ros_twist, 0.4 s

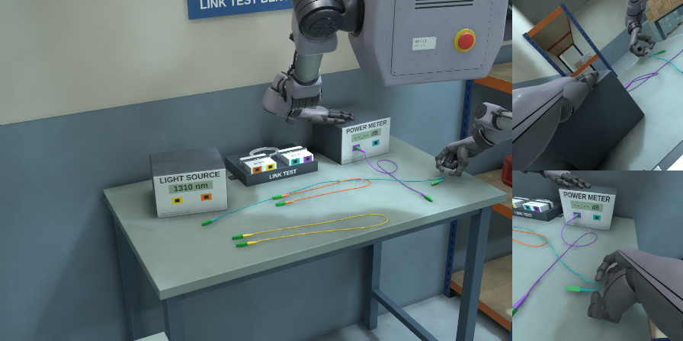R 305 -255 22, -18 46 -87, 98 20 -10, 10, tips 16 29 108, 22 64 109, 5 43 74, -11 40 66, -27 38 59. L 572 34 75, 3 -41 -91, -3 91 -41, 29, tips 56 -104 74, 30 -143 97, 5 -153 102, -20 -145 97, -44 -122 85. Base. Camera -1243 591 789, 90 -16 -40, -18 -98 -3

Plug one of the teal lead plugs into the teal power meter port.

right_twist: {linear: {x: -0.003, y: 0.010, z: 0.000}, angular: {x: 0.00, y: 0.00, z: 0.00}}
right_gripper: {position: 0.010}
right_thumb: {thumb_x: 0.000, thumb_y: 0.000, thumb_z: 0.000}
right_index: {index_x: 0.000, index_y: 0.000, index_z: 0.000}
right_middle: {middle_x: 0.000, middle_y: 0.000, middle_z: 0.000}
right_ring: {ring_x: 0.000, ring_y: 0.000, ring_z: 0.000}
right_little: {little_x: 0.000, little_y: 0.000, little_z: 0.000}
left_twist: {linear: {x: 0.000, y: 0.000, z: 0.000}, angular: {x: 0.00, y: 0.00, z: 0.00}}
left_gripper: {position: 0.014}
left_thumb: {thumb_x: 0.000, thumb_y: 0.000, thumb_z: 0.000}
left_index: {index_x: 0.000, index_y: 0.000, index_z: 0.000}
left_middle: {middle_x: 0.000, middle_y: 0.000, middle_z: 0.000}
left_ring: {ring_x: 0.000, ring_y: 0.000, ring_z: 0.000}
left_little: {little_x: 0.000, little_y: 0.000, little_z: 0.000}
cmd_vel: {linear: {x: 0.000, y: 0.000}, angular: {z: 0.000}}
